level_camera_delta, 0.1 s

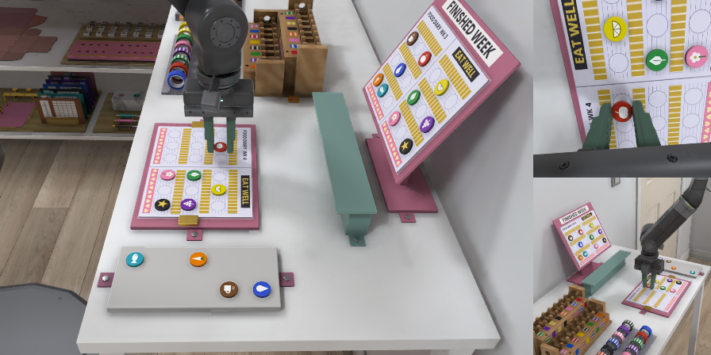R -57 521 678, 0 100 0, -100 0 -4, 23. Camera 564, 3 66 75, 100 -5 0

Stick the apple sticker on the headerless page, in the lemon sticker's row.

R500501499500500501499
